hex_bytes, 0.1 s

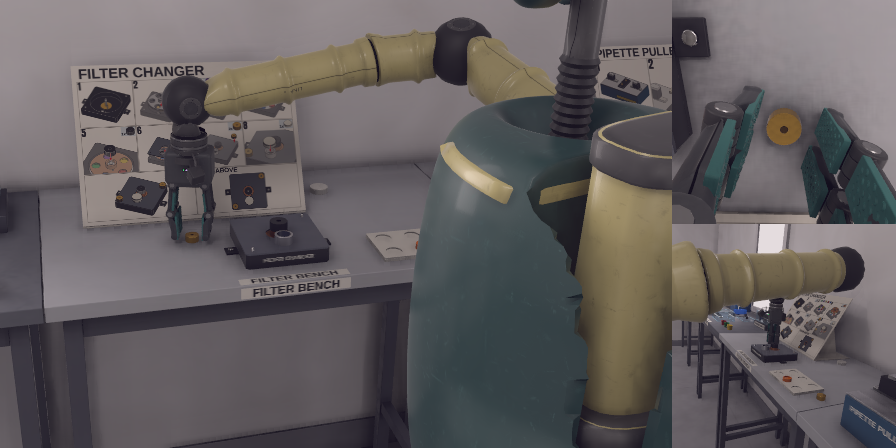R -230 688 1497, 0 100 0, -100 0 0, 40. Base. Camera 717, 2 41 91, 100 -4 0

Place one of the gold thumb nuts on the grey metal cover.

803802816800800800A37800800800
